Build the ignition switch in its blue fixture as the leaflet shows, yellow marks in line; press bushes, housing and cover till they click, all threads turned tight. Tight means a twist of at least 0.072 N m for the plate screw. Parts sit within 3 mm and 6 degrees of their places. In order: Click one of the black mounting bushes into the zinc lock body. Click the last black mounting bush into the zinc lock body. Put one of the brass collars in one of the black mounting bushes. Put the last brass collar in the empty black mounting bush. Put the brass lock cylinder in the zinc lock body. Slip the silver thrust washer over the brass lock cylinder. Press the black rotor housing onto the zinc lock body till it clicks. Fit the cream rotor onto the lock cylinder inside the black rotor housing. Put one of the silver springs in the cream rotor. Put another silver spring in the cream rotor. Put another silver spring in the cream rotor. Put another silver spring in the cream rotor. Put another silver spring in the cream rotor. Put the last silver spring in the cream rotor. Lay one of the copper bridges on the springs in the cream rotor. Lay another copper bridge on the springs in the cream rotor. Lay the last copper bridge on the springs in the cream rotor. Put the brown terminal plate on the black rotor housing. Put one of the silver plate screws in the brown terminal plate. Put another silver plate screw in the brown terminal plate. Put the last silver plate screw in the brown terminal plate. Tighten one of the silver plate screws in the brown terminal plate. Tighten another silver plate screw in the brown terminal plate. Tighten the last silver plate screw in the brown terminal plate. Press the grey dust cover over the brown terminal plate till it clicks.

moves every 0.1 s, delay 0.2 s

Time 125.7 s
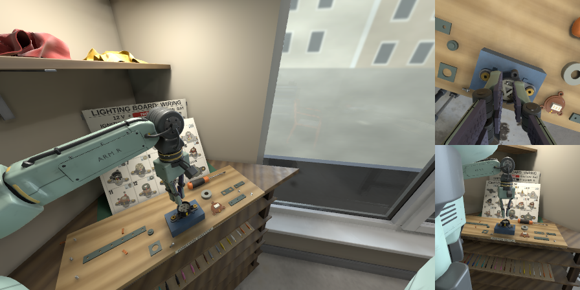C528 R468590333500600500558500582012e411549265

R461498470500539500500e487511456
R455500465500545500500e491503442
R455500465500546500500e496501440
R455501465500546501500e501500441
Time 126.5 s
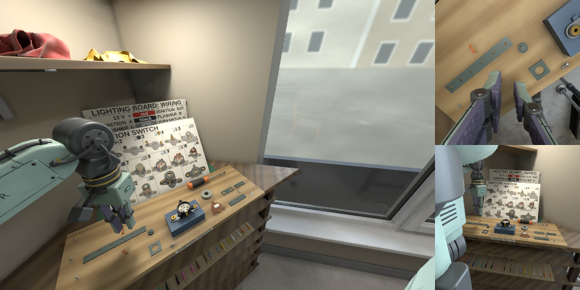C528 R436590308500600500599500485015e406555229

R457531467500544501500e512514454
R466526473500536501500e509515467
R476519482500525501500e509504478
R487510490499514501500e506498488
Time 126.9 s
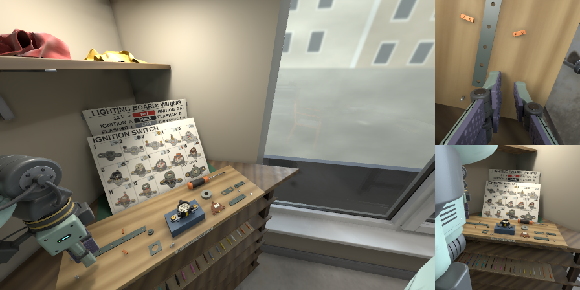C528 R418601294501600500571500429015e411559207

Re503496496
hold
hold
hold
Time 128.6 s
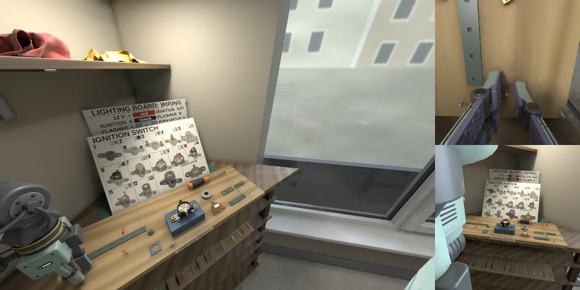C528 R413610291499600501558502418015e413563201

hold
hold
hold
hold
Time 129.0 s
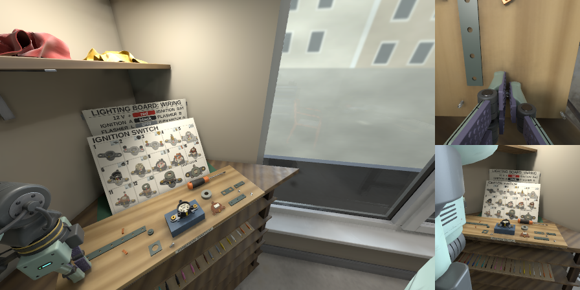C528 R413610291499600501558502418003e413563201

hold
R500499500500500500507
hold
R500500500
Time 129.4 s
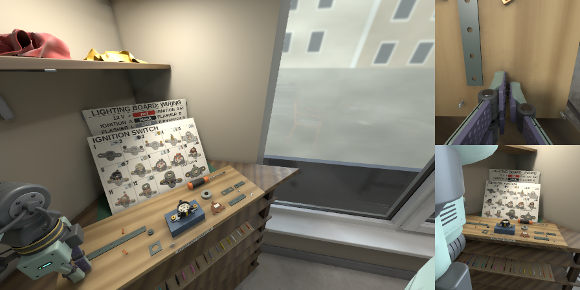C528 R413610291499600501558502418003e413563201

hold
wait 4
R500490500
R502480501500502500500e502488503
R510470507500510500500e500484510
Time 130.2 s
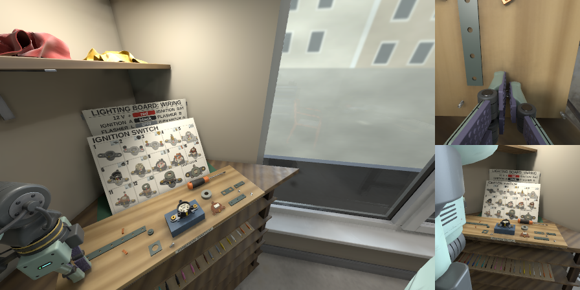C528 R413610291499600501558502418004e413563201

R521466513500520500500e496485519
R533465521499532500500e490488531
R541469526499540499500e487491540
R546481529499544499500e486496547
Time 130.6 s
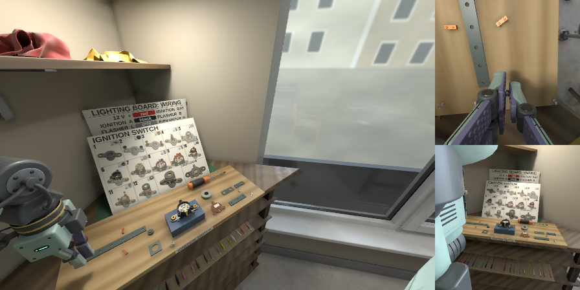C528 R419597294499600502541502409004e413558204

R547493530500545499500e488498547
R548499530500547500500e494489546
R547500530500546500500e497489548
R547500530500546500500e497496554
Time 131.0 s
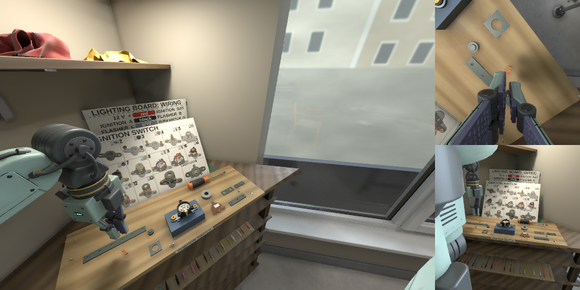C528 R437590306500600501480501402004e408555222

R547501530500545499500e497505559
R546501529500545499500e501506561
R543501527500542500500e505506557
R535501522501534500500e507505547
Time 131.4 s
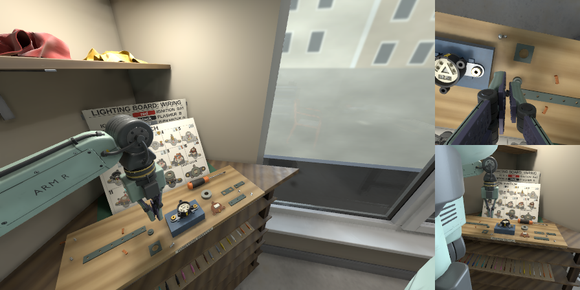C528 R457590318500600500425500434004e406553244

R524502515501523500500e506504531
R512501508500512499500
hold
hold
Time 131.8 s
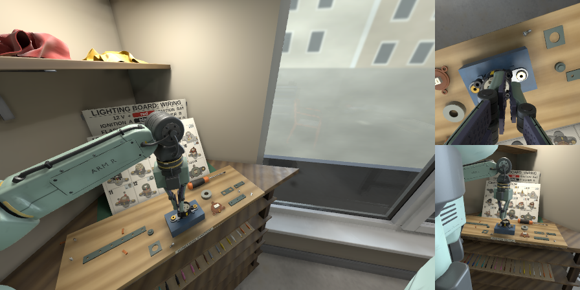C528 R470591326500600500404500473004e409554264

hold
hold
R501504499
R501507499499500501500
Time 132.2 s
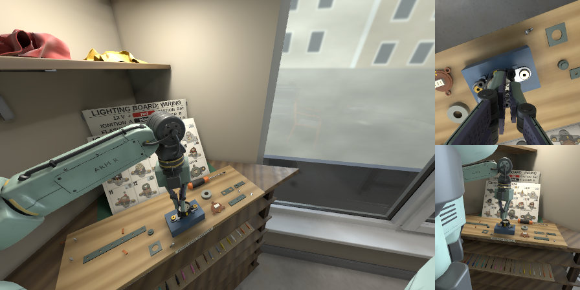C528 R470591327500600500404500474004e409555265

R500509499
R500508500
R500507500
hold
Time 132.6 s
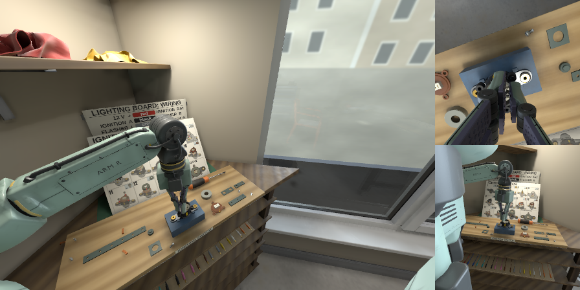C528 R470593326499600499404499474004e409556266

R500502500
hold
R500500500
hold
hold
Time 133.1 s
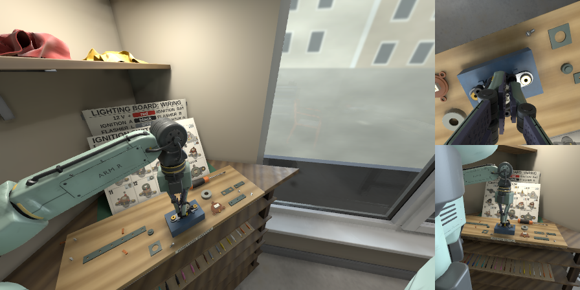C528 R470595327499600499404499474004e408557266

R500500500501500499500
hold
R500500500501500499500
hold
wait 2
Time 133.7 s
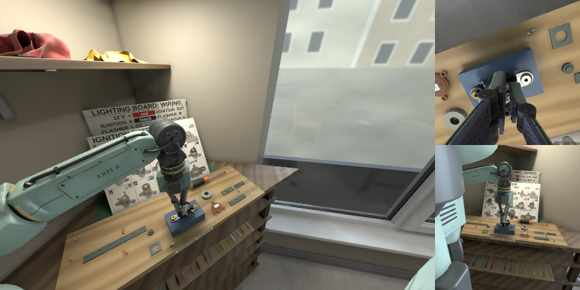C528 R470595327500600500404500474004e408558265

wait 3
R500501500500500501500
R500501500499500502500
hold
R500500500500500501500
R500500500
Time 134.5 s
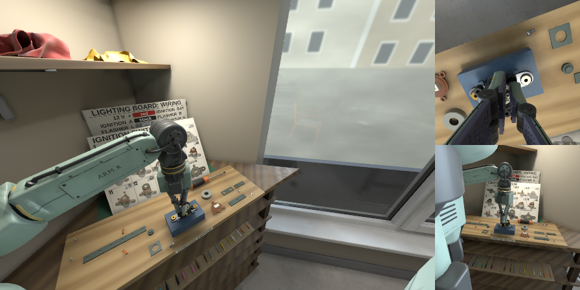C528 R470595327499600499404499474004e408557265

hold
hold
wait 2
R500500500500500500510
R500500500500500500506
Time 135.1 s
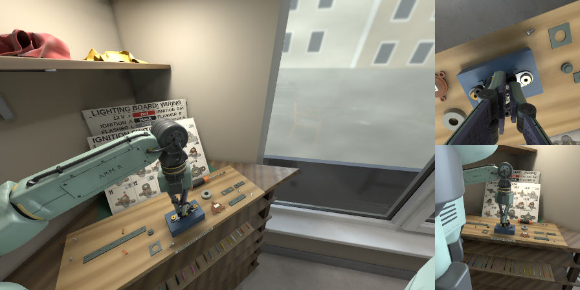C528 R470595327499600500404498474004e408557266

hold
hold
R500498500
R500494500500500499500
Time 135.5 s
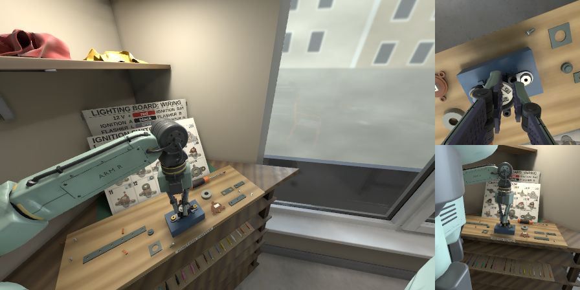C528 R470595327499600500404498474012e408557266

R500491500
R500490500500500499500e501495498
R500491500e502493498
R500492500
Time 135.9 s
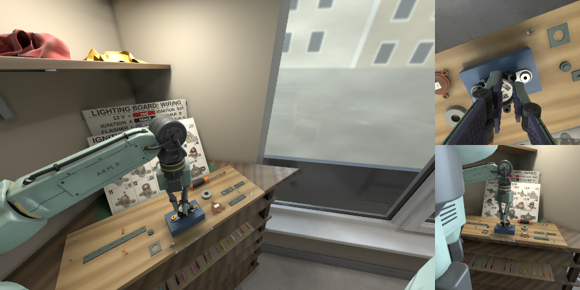C528 R470593327500600500404499474012e409557266

R500495500
R500497500
hold
hold
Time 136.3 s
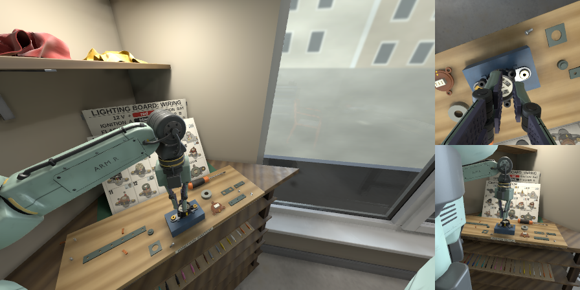C528 R470590327500600500404500474012e409554265

hold
R490498496500498500503
R478496491500495500503e493501477
R462496484500492500503e493492455
R451498479500489500500e493495445
